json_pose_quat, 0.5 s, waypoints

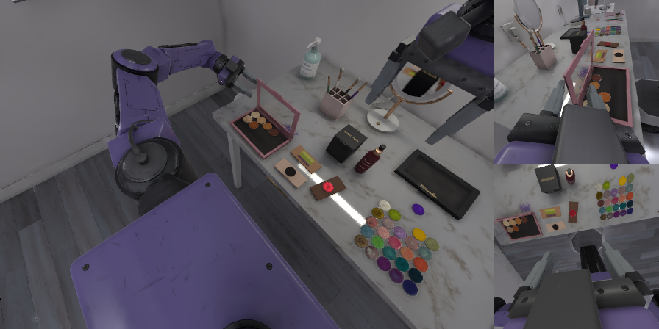R 418 73 373, 0 0 -100, 0 -100 0, 94. L 479 506 111, 35 -88 -32, -92 -24 -32, 44. Camera 91 52 596, 31 39 -87, 78 -62 0
{"right": {"position": [0.418, 0.073, 0.373], "rotation": [0.000, -1.000, 0.000, 0.000], "gripper": 0.094}, "left": {"position": [0.479, 0.506, 0.111], "rotation": [0.241, 0.583, -0.566, 0.530], "gripper": 0.044}}

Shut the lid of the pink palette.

{"right": {"position": [0.417, 0.073, 0.373]}, "left": {"position": [0.455, 0.509, 0.102], "rotation": [0.129, 0.473, -0.703, 0.515]}}
